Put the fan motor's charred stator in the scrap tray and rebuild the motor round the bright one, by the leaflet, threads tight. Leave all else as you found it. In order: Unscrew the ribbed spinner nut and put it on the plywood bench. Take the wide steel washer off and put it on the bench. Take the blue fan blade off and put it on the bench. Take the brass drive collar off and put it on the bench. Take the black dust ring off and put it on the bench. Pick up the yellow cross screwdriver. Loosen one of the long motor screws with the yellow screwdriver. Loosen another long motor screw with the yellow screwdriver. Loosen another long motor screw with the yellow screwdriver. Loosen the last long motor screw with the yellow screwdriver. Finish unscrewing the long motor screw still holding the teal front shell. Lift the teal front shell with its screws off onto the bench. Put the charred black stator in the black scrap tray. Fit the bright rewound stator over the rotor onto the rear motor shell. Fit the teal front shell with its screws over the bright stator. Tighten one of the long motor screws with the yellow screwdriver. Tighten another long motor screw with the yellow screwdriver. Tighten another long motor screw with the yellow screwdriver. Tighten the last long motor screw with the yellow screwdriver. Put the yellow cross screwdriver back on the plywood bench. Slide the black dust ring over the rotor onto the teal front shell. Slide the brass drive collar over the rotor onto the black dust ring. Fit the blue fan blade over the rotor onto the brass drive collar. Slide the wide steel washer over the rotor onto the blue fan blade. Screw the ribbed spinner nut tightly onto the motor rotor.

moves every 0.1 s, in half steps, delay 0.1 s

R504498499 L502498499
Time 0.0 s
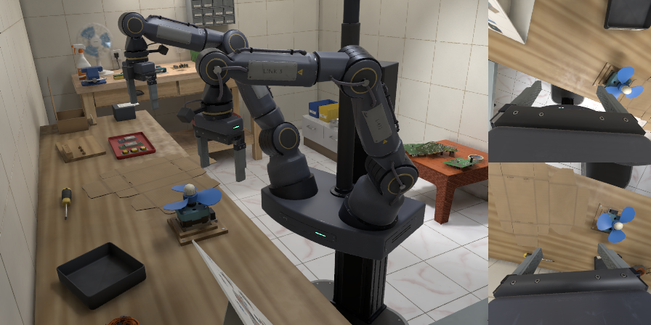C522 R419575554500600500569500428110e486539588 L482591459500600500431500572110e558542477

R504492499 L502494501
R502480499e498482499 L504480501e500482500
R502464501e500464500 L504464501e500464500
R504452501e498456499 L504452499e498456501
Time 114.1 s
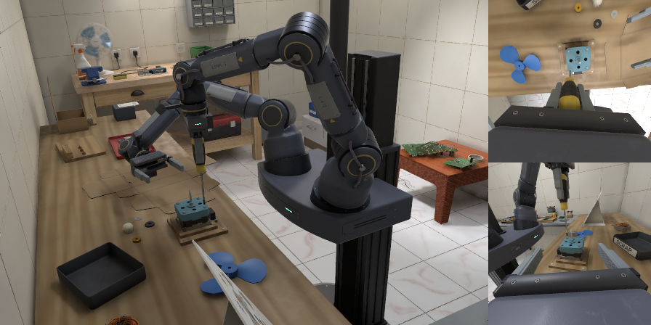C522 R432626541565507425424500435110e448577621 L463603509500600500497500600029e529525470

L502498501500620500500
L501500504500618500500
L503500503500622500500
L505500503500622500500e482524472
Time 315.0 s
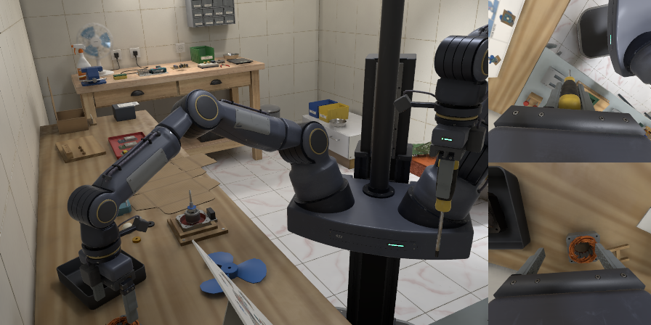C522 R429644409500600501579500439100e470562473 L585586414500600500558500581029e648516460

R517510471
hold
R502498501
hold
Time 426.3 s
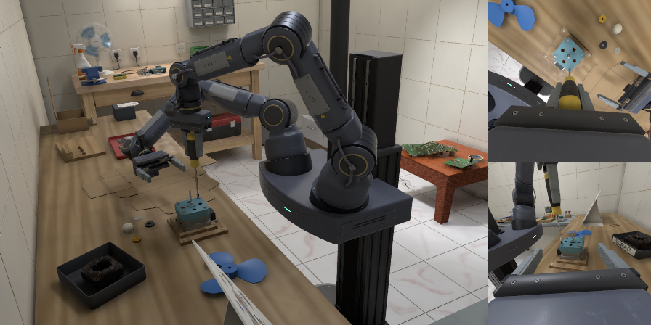C522 R433626542563507423422500437110e450577623 L458605524500600499426500568029e522524484

L503502497502624499500
L503502497500622500500
L503502497500622500500
L503502497500622500500
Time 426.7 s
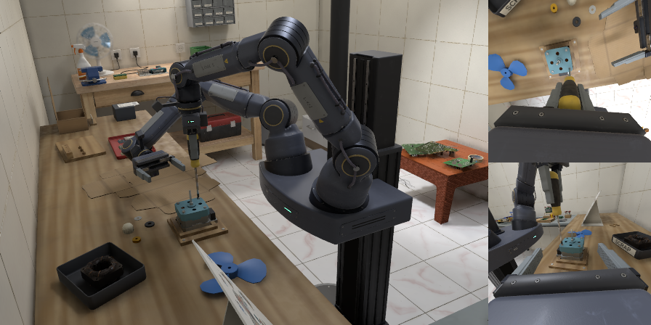C522 R433626542563507423422500437110e450577623 L458605524500600499497501600029e520526480

L503502495500620500500e479522468
L501502496500622500500
L501502496502624499500
L501502498500622500500
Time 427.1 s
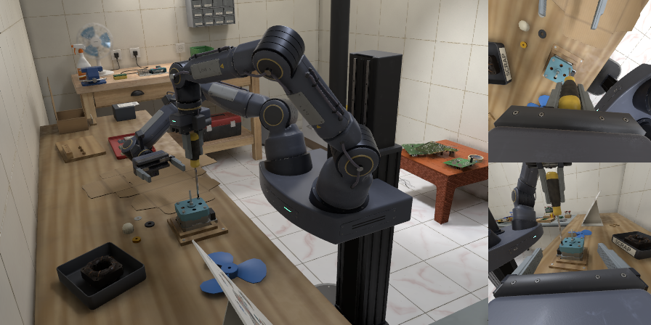C522 R433626542563507423422500437110e450577623 L458605523500600500583500556029e516531472

L502502499500622500500
L500502500500622500500
L499502498500620500500e475532475
L499502498500622500500
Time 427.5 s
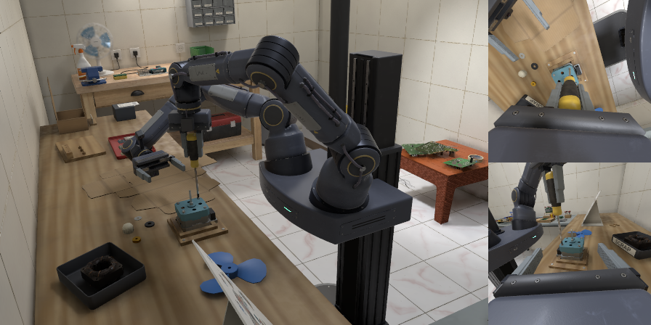C522 R433626542563507423422500437110e450577623 L457605523500600499596500472029e512536468

L502502499502624499500
L502502499500624500500
L502502499500624500500
L502502499500624500500e476536479
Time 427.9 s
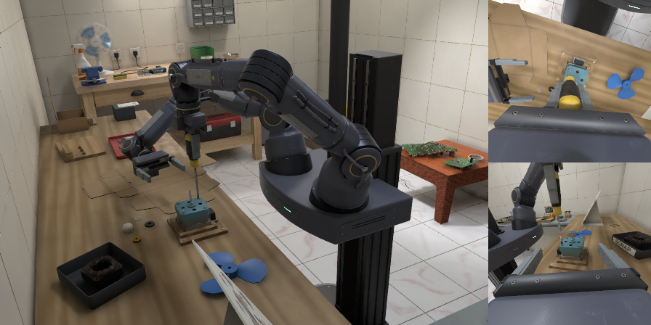C522 R433626542563507423422500437110e450577623 L457605524500600499547500412029e509540465

L502502499502624499500
L502502499502620499500
L502502501500614500500
L504502501500574500500
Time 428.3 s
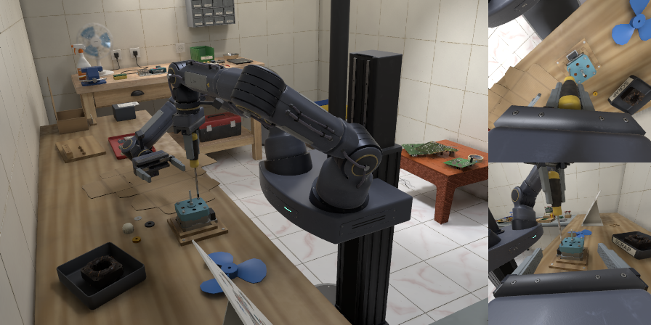C522 R433626542563507423422500437110e450577623 L457605524500600500452500412029e504548461

hold
hold
hold
L502490499
L502480499500494500500
